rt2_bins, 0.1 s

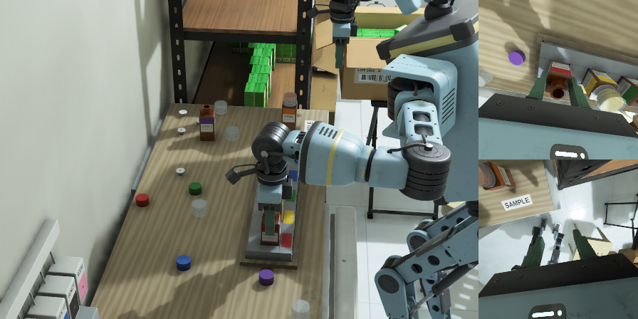R 398 -4 180, -1 0 -100, 50 -86 0, 56. L 191 647 93, -1 0 -100, 49 -87 -1, 40. Base. Camera -514 1706 1102, 50 -67 -55, -80 -59 -1

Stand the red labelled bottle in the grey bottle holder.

0 128 128 128 128 128 128 125 128 128 127 128 128 128 175 128 128 128
